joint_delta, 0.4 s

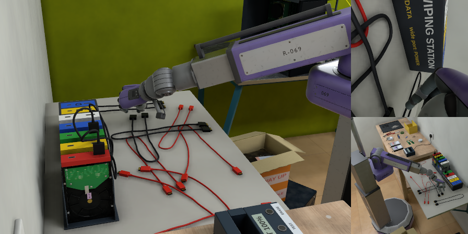R joints 50 68 87 -56 -27 7, 404 -575 40, -41 -60 -69, 84 -54 -3, 11, tips 15 26 122, 15 68 123, 6 37 87, -9 31 78, -18 32 70. Torso joints 705. Base. Camera 992 511 604, -52 -74 -43, -82 57 2

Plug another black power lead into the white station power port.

R507495505512507489499t500500500i500499500m500500500r500500499l500500500 B500500500
